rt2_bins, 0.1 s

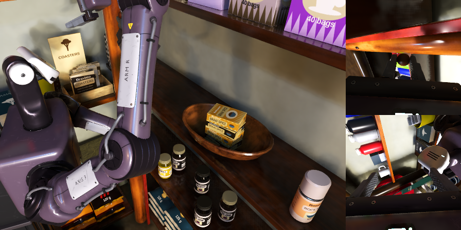R 201 -42 505, -57 72 -41, 13 -41 -90, 110. L 375 274 372, -11 83 54, -39 47 -79, 26. Camera 222 -690 616, 28 76 -58, 94 -34 0

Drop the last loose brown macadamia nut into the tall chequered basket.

0 128 128 128 128 128 128 0 113 139 128 123 118 119 255
